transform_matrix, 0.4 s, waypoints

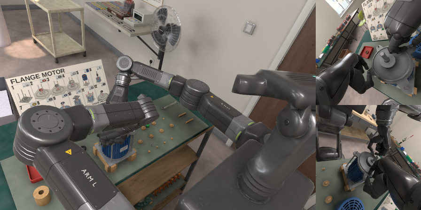R 531 -44 1042, -4 6 -100, -65 75 7, 5, tips 17 32 106, 18 61 107, 6 43 74, -10 40 66, -21 39 59. L 430 55 1041, 0 0 -100, -69 -72 0, 6, tips 18 -32 107, 18 -62 108, 6 -43 73, -10 -41 64, -22 -40 58. Base. Camera -4 337 1664, 52 -59 -62, -64 -75 17
right matrix: -0.757 -0.652 -0.043 0.531 -0.654 0.755 0.056 -0.044 -0.004 0.070 -0.998 1.042; gripper: 0.005; thumb: 0.017 0.032 0.106; index: 0.018 0.061 0.107; middle: 0.006 0.043 0.074; ring: -0.010 0.040 0.066; little: -0.021 0.039 0.059
left matrix: 0.719 -0.695 -0.002 0.430 -0.695 -0.719 -0.001 0.055 -0.001 0.003 -1.000 1.041; gripper: 0.006; thumb: 0.018 -0.032 0.107; index: 0.018 -0.062 0.108; middle: 0.006 -0.043 0.073; ring: -0.010 -0.041 0.064; little: -0.022 -0.040 0.058
base: 0.000 0.000 0.000

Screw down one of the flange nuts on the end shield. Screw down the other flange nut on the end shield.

right matrix: -0.758 -0.651 -0.040 0.532 -0.653 0.756 0.046 -0.045 0.001 0.061 -0.998 1.042; thumb: 0.017 0.033 0.106; index: 0.018 0.059 0.108; middle: 0.006 0.043 0.073
left matrix: 0.720 -0.694 -0.004 0.430 -0.694 -0.720 -0.002 0.054 -0.002 0.004 -1.000 1.041; gripper: 0.002; thumb: 0.018 -0.036 0.107; index: 0.019 -0.058 0.108; middle: 0.006 -0.043 0.074; ring: -0.010 -0.040 0.065; little: -0.021 -0.039 0.060
base: 0.000 0.000 0.001
